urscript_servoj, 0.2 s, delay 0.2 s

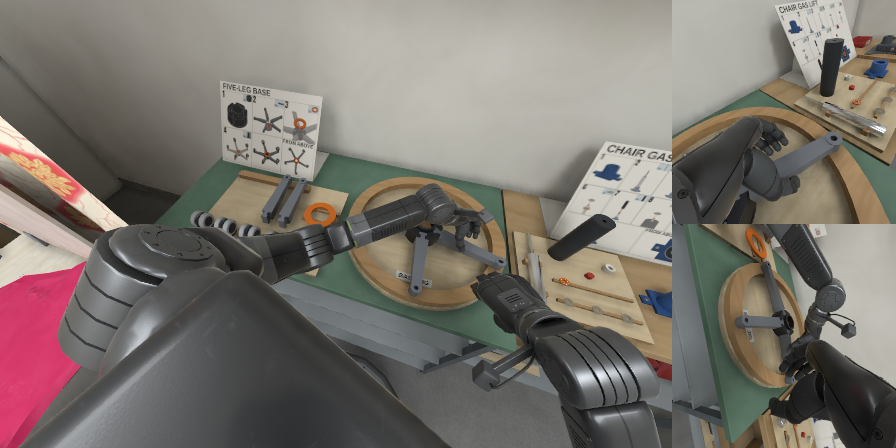R joints 21 27 -38 137 19 -91 -9, 368 -99 168, 35 -24 -91, 57 82 0, 42, tips 15 18 124, 21 75 125, 4 75 125, -12 76 122, -27 78 110. L joints 38 10 -39 77 32 -56 38, 572 -10 83, -3 -47 -88, -99 10 -2, 49, tips 15 -16 124, 21 -80 126, 4 -78 126, -12 -77 122, -27 -79 110. Torso joints 348. Base. Head 39 52. Camera 54 46 652, 47 38 -80, 63 -78 -1
servoj([0.3583, 0.4639, -0.6564, 2.3927, 0.3314, -1.5950, -0.1582]) # right
rq_move(144) # right
set_thumb([0.015, 0.018, 0.124]) # right
set_index([0.021, 0.075, 0.125]) # right
set_middle([0.004, 0.075, 0.125]) # right
set_ring([-0.012, 0.076, 0.122]) # right
set_little([-0.027, 0.078, 0.110]) # right
servoj([0.6706, 0.1781, -0.6782, 1.3429, 0.5612, -0.9762, 0.6653]) # left
rq_move(126) # left
set_thumb([0.015, -0.016, 0.124]) # left
set_index([0.021, -0.080, 0.126]) # left
set_middle([0.004, -0.078, 0.126]) # left
set_ring([-0.012, -0.077, 0.122]) # left
set_little([-0.027, -0.079, 0.110]) # left
set_torso([0.348])
set_base([0.000, 0.000, 0.0000])
set_head([0.6807, 0.9145])

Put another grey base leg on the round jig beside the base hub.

servoj([0.4211, 0.3985, -0.6963, 2.2739, 0.3330, -1.5530, -0.1941]) # right
rq_move(155) # right
set_thumb([0.015, 0.020, 0.124]) # right
set_index([0.021, 0.073, 0.125]) # right
set_middle([0.004, 0.074, 0.125]) # right
set_ring([-0.012, 0.074, 0.122]) # right
set_little([-0.027, 0.076, 0.109]) # right
servoj([0.6592, 0.2923, -0.6081, 1.6064, 0.5195, -1.1872, 0.8333]) # left
rq_move(95) # left
set_thumb([0.016, -0.010, 0.124]) # left
set_index([0.021, -0.085, 0.126]) # left
set_middle([0.004, -0.084, 0.126]) # left
set_ring([-0.012, -0.085, 0.122]) # left
set_little([-0.028, -0.087, 0.109]) # left
set_torso([0.347])
set_base([0.000, 0.000, -0.0001])
